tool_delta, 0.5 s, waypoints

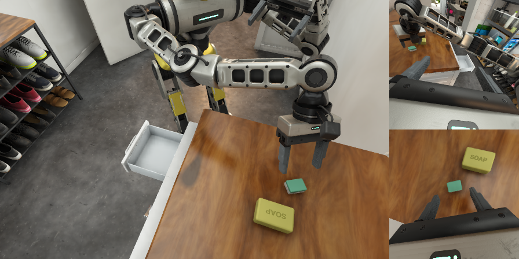R 244 450 213, 7 88 -47, -99 -1 -16, 72. L 205 311 543, -59 33 -74, -78 0 63, 110. Camera 1422, 0 82 57, 100 0 0

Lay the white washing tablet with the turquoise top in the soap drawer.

R500501555500500500500 L500500500
